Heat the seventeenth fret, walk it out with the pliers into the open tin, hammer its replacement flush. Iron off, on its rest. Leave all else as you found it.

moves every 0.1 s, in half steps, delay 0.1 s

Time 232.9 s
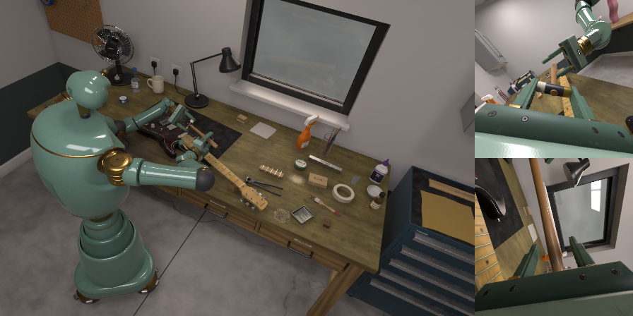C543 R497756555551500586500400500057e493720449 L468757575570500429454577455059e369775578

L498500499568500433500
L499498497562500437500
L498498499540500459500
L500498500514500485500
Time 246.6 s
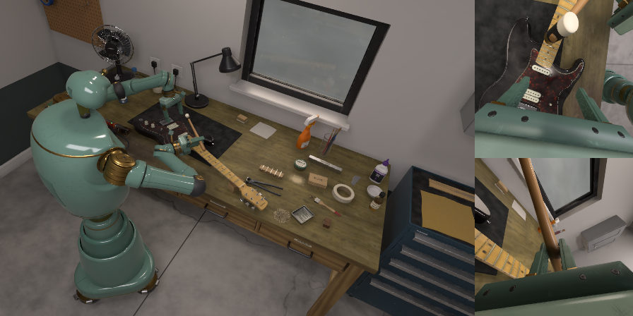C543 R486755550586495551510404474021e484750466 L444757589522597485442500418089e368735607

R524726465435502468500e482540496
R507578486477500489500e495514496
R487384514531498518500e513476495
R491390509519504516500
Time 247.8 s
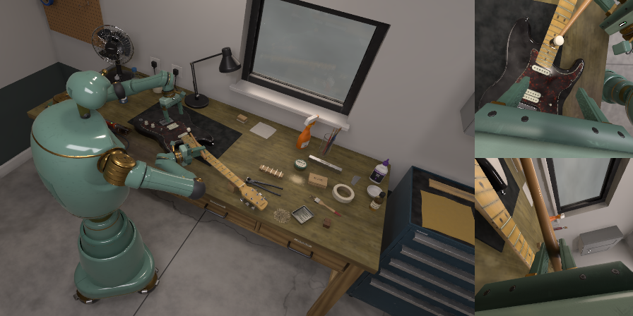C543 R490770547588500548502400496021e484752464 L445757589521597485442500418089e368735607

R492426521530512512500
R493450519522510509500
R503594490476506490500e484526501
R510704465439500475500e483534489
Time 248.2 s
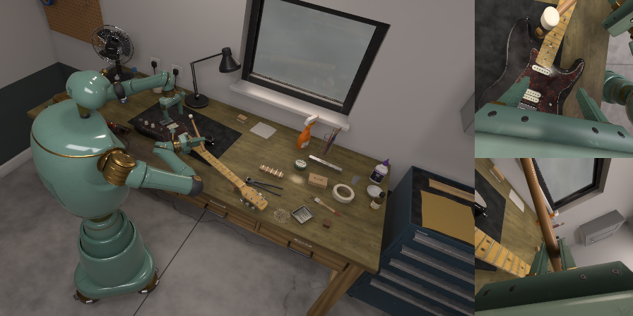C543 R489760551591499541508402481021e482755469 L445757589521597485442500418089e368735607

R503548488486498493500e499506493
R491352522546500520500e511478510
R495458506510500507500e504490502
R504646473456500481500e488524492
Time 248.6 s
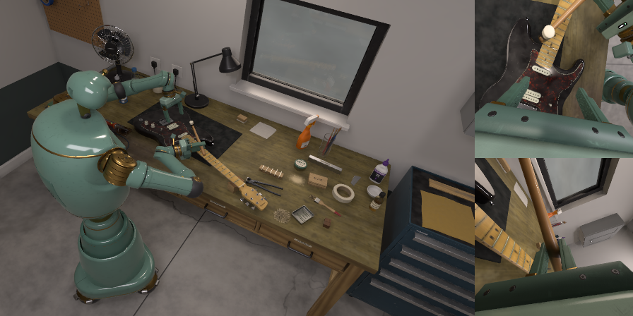C543 R489762550591500541507402484021e481756469 L445757589521597485442500418089e368734607

R505540489490500493500e498508495
R493354523546500520500e511476510
R495456506510500507500e506490501
R504642473456498481500e488524492
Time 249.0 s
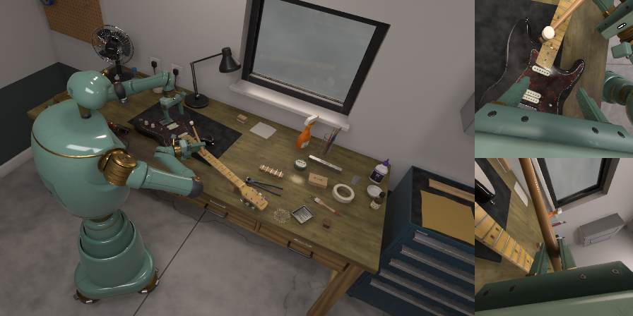C543 R489763551591500541507401484021e481756469 L445757589521597485442500419089e368734607

R505540489490498493500e498508495
R493352523546500520500e511476510
R495458506510502507500e504490502
R504648473456500481500e486526493
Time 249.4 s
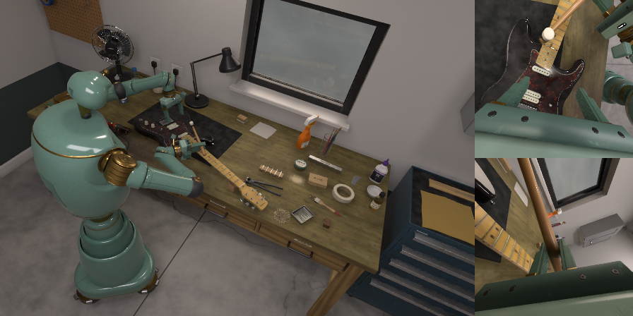C543 R489763551591499541506401485021e481756469 L445757589521597485442500419089e368735607

R505566485483498489500e496512494
R496386513534498517500e513480502
R495392506522498513500e519470494
R499494484491496496500
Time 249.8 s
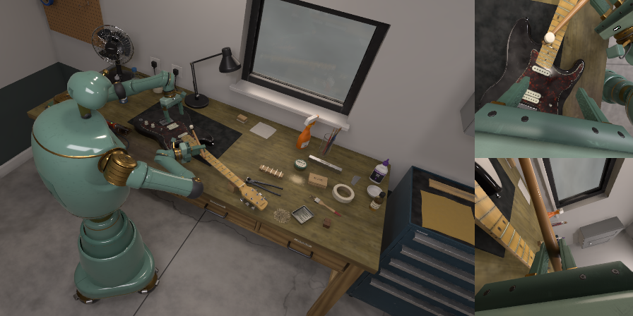C543 R489766549591500542505401488021e481756468 L445757589521597485442500419089e368735607

R505536480483496489500
R505518489493498496500
hold
hold
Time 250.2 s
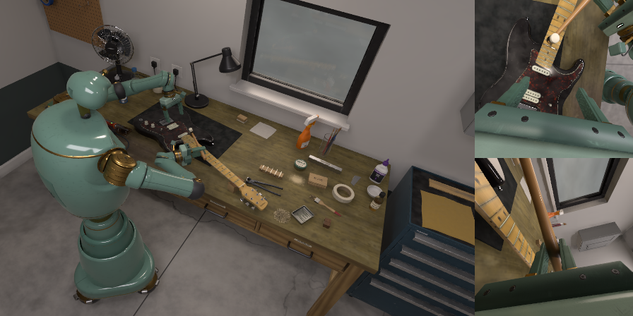C543 R490771546590500544501400498021e483754465 L445757589521597485442500419089e368735607

hold
hold
R503468517511506510500
R503434535521512517500
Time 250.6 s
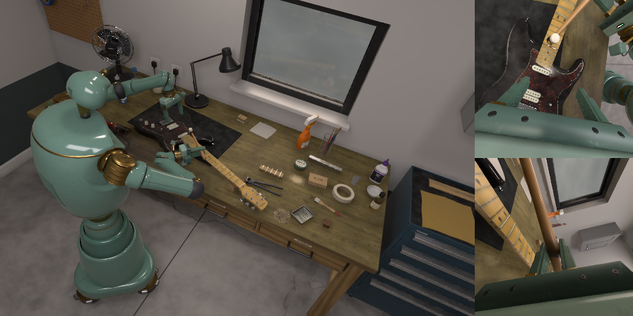C543 R490770547590500544501400497021e483754465 L445757589521597485442500418089e368735607

R504420542524514519500e486502547
R502450532515512514500
R500590491470504497500e488520501
R498700454437496483500e486534473
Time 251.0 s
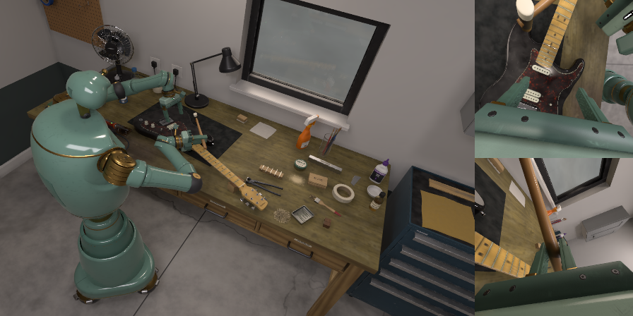C543 R491759554593506535512402486021e480755474 L445757589521597485442500418089e368735607

R501546485487498494500e499506488
R502352532548504517500e509474522
R497460510510502507500e505492504
R493644463454496484500e490526480
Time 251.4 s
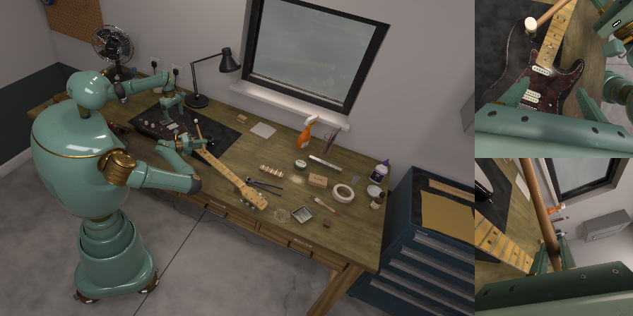C543 R491762554593507535512401489021e479757473 L445757589521597485442500419089e368735607

R501540485490498493500e500508491
R505352531548502515500e510474520
R497458510510500507500e503490504
R493648463453496486500e489526481
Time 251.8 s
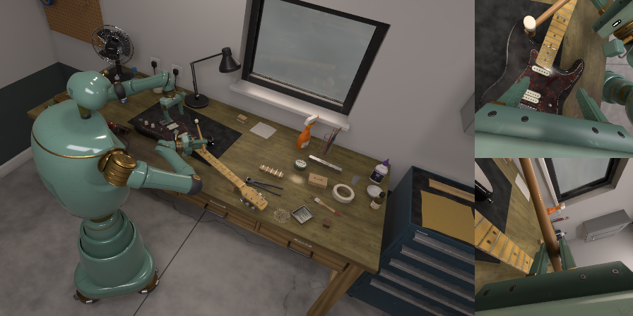C543 R491762554593507535511401489021e480757473 L445757589521597485442500419089e368735607

R499566479482498491500e496512489
R503386521539500512500e511478510
R495396506531490504500
R488500465503480484500
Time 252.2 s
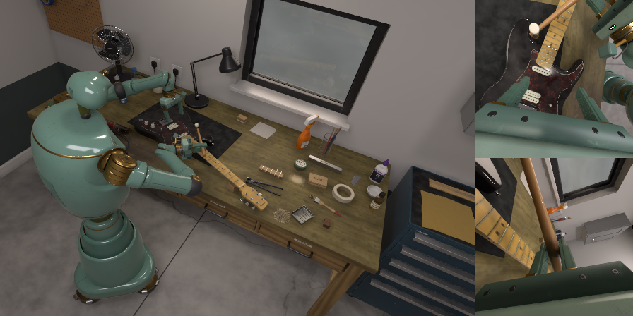C543 R491765552593506537510401492021e480757472 L445757589521597485442500419089e368735607

R495540460491484482500
R502520483
hold
R496500503500500500500
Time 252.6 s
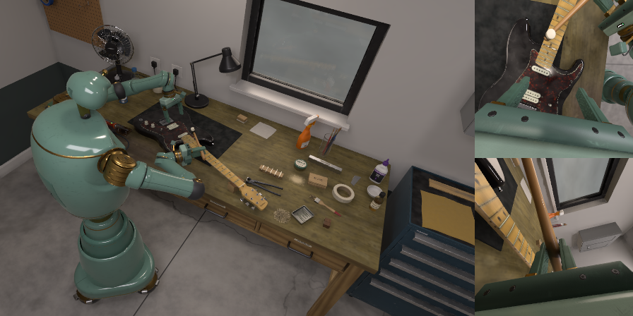C543 R490771546589500545501400497021e483754465 L445757589521597485442500419089e368735607

R496494498502498501500
R494468504515492505500
R488440510528488507500e513474497
R484426514534486508500
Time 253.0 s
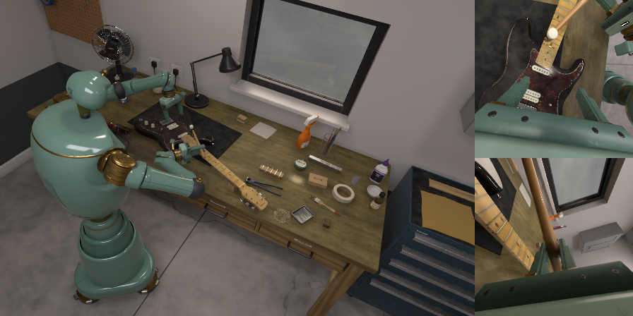C543 R489766548588499548503400491021e483753465 L445757589521597485442500418089e368735607

R486452511524486505500
R505598489478492487500e499506493
R521704470442498469500e485534499
R505552489487500491500e496510498
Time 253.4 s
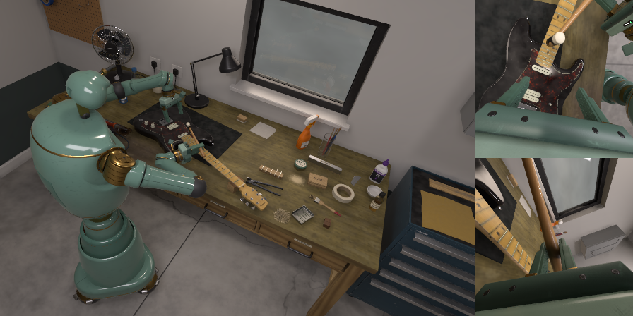C543 R488774547584496555500400493021e485750464 L444757589521597485442500418089e368735607

R484354519544498524500e514472498
R493458505507500508500e505488498
R511646477455502478500e485530504
R504538491491500491500e496508498
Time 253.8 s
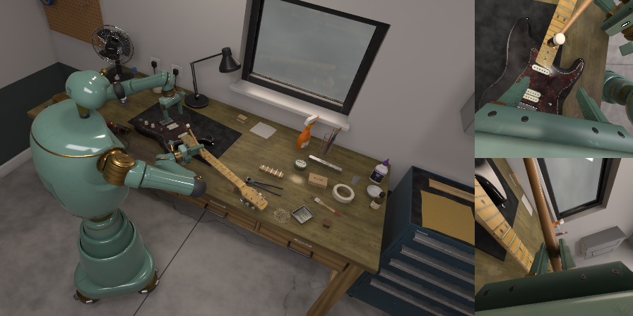C543 R488774548584497555500400494021e485750464 L444757589522597485442501418089e368735607

R487352518545498522500e515470496
R494458504508500506500e506488496
R509646478457502479500e484532505
R508568488481500489500e494516499
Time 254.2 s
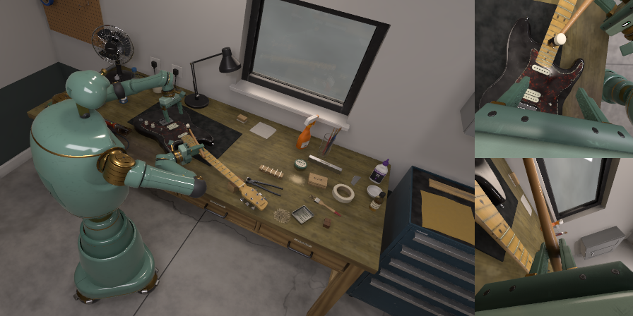C543 R488774547584496555499400494021e485749464 L444757589522597485442501418089e368734607

R493384514533498519500e512476493
R493390510519504516500e513472495
R504498493485508499500e499498502
R512536490478508494500e496508503
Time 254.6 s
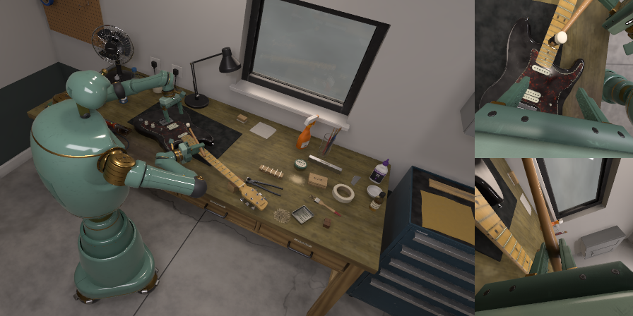C543 R488767548585498553503400491020e486749464 L444757589522597485442501419089e368734607

hold
R501502498502500501500
hold
hold
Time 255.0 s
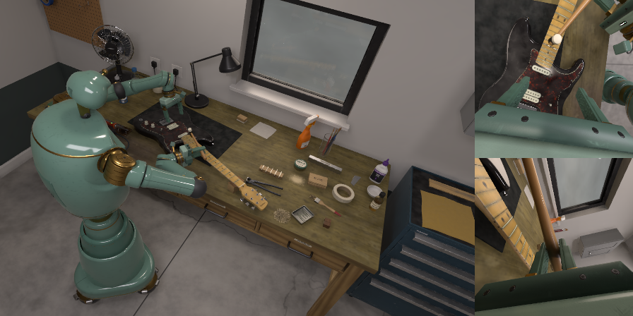C543 R490771547586499551501400498020e485750464 L445757589521597485442500418089e368735607

R493470505513498504500
R488438512527496509500
R484424514532496511500
R487452509526498506500e500496509
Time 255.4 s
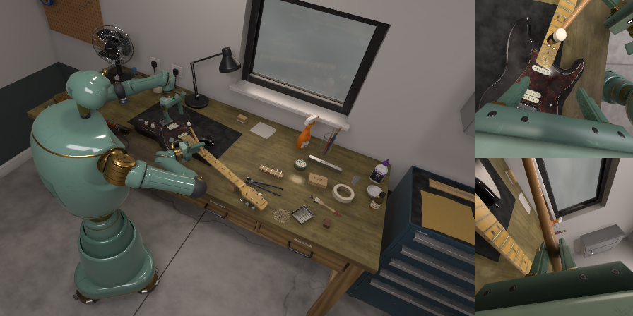C543 R488762549585497553505401486020e485749464 L445757589521597485442500418089e368735607

R505596489480500486500e492516503
R520704472442500469500e483538503
R505552489486500493500e497510496
R485354517542498523500e514472498
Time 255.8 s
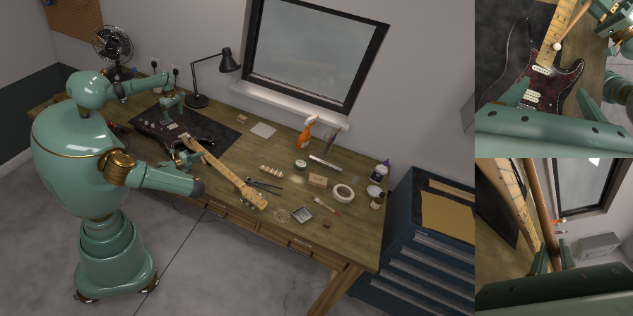C543 R489783546584496554494400501022e483753465 L445758589521597485442500418089e368735607

R493456505508500506500e505486498
R511642478457502479500e485530504
R504538491490500493500e496510498
R487352518544498524500e515472496
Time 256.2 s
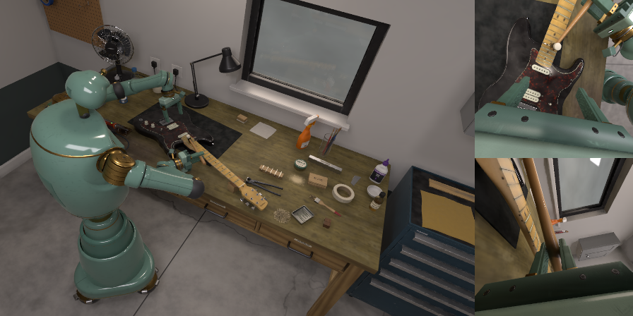C543 R489782546585496553495400502021e483753465 L444757589521597485442500418089e368735607

R494458504510500507500e505488498
R510646476458500477500e485530504
R508566488481500489500e494514499
R493384514533500519500e512476495
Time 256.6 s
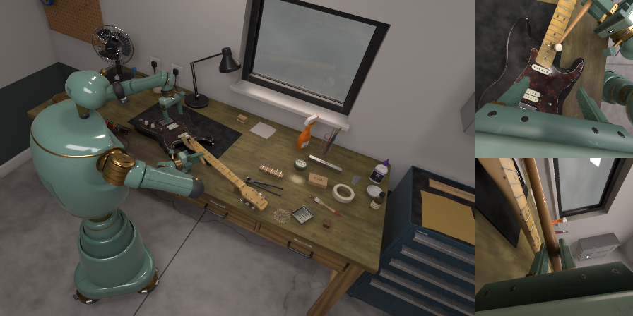C543 R489783546584496554494400502022e483753465 L444757589522597485442500418089e368735607

R493390510521504517500e513474497
R504496493487508500500e502498501
R512534490478506494500
R509518495
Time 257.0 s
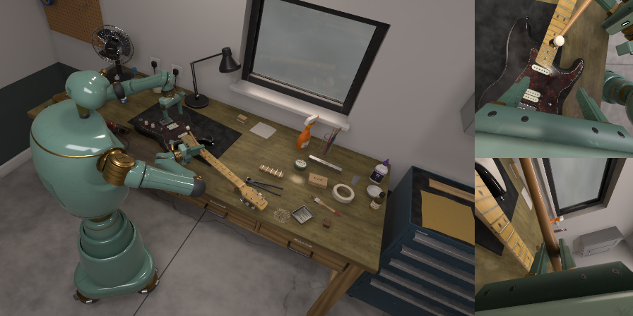C543 R489770547586499550501400497021e485750464 L444757589522597485442500418089e368735607

R501502498
hold
hold
hold
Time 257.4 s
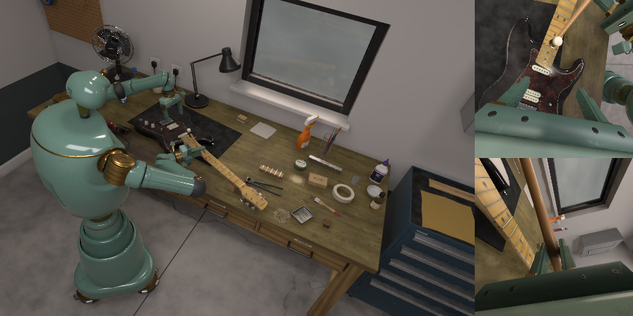C543 R489771547587500550501400499021e485750464 L445757589521597485442500418089e368735607

R501466516512508508500
R503434530523518516500
R502422537526520519500
R501450530517518515500e481514544
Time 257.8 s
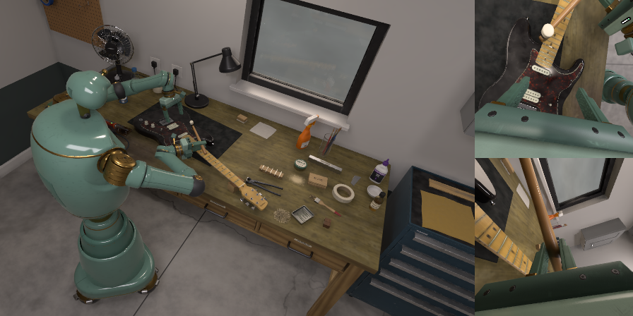C543 R490762551590502542508401488021e483753468 L445757589521597485442500418089e368735607

R501592489471508495500e485524508
R500700455438498481500e486536480
R501546485487498496500e498508490
R500354531547502518500e509474518
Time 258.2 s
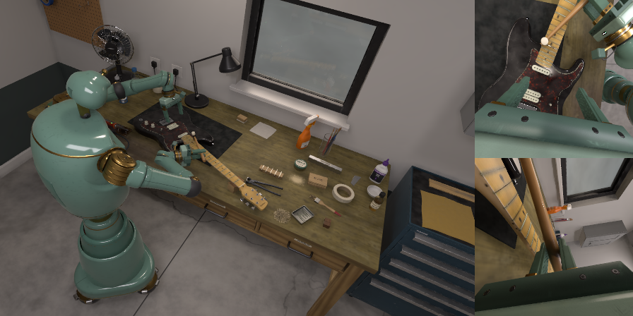C543 R491782549593506537503400508021e479758471 L445757589521597485442500418089e368735607

R497458510510500507500e503490504
R497642465456496485500e490526484
R502540487490498493500e498508495
R502352532548504515500e508476520
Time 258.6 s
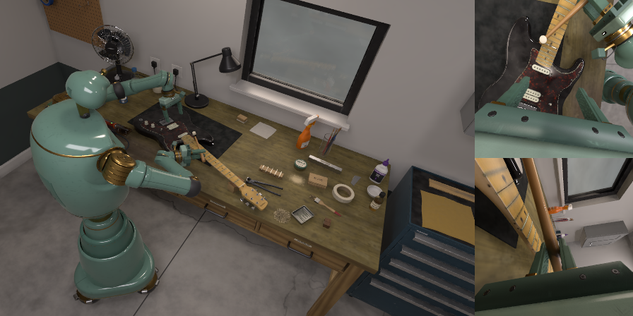C543 R490782549593507537504400508021e479758471 L444757589521597485442500418089e368735607

R497456510511502505500e503490504
R493644463454496484500e490526484
R500568478479498492500e497512487
R504386520538500514500e510478507
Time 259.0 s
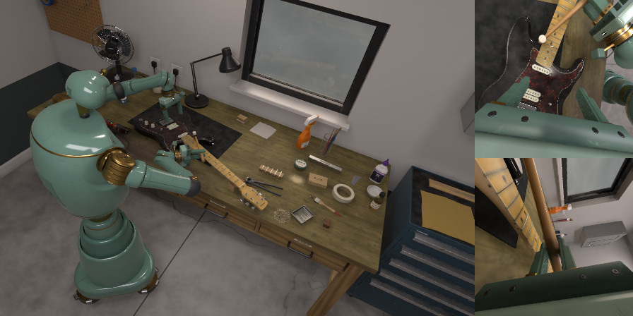C543 R490782549593506537503400509021e479758471 L444757589522597485442500418089e368735607

R495394506530490506500e522464486
R489500468501480485500e525476459
R496540462491484482500e516488463
R502520483
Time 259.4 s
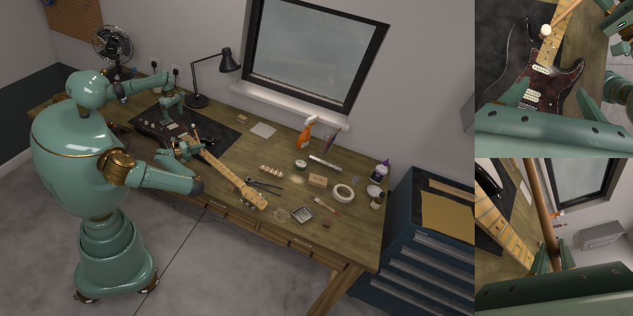C543 R489770548589500546502400496020e483753467 L444757589522597485442500418089e368735607

R498502499500500500500
hold
R497494501502500501500
R496470505513494504500
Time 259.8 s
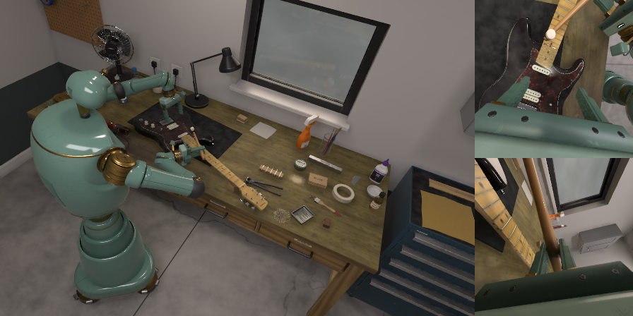C543 R489770547589500546501400497021e483753465 L444757589521597485442500418089e368735607

R488440510528486507500
R485426513532482507500e517466493
R487452509523484503500e513468495
R505596489478492487500e498504495
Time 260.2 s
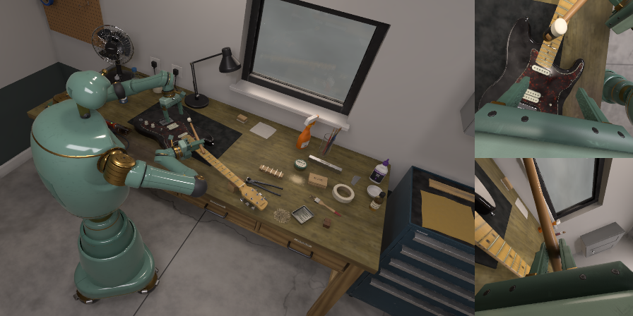C543 R487759549584494554506402480021e486749464 L445757589521597485442500418089e368735607

R520704472443498472500e483536503
R504546491487500494500e498510499
R484354519542498523500e513470495
R494456504508500506500e506488496
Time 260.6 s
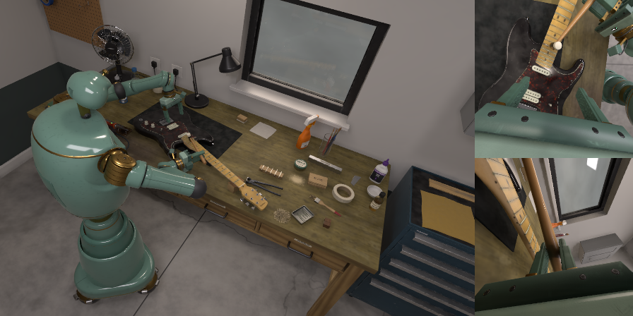C543 R489772548582495557500400491020e485751464 L445757589521597485442500419089e368735607

R511644477458502477500e486532506
R506538492490500493500e496510500
R488352521544498524500e513468495
R493456505510500507500e506486496
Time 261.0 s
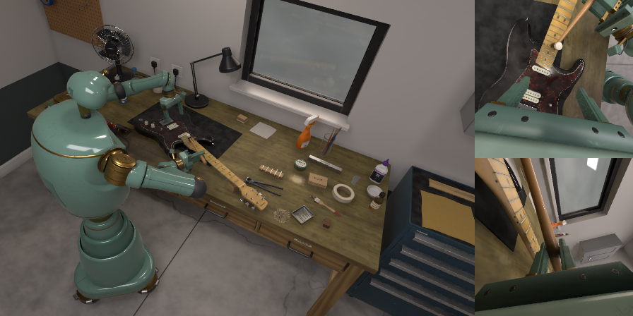C543 R489772548582495557500400492020e485751464 L445757589521597485442500419089e368735607

R510652476455502478500e484534505
R507568486481500489500e494516499
R491382513533498519500e512474493
R493390510521504517500e513472495
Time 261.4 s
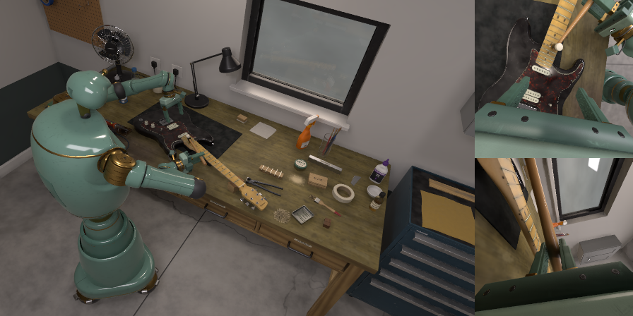C543 R489776547582496557498400496021e484751464 L445757589521597485442500419089e368735607

R505492494488510501500
R512534490480508495500
R506516496492502498500
hold
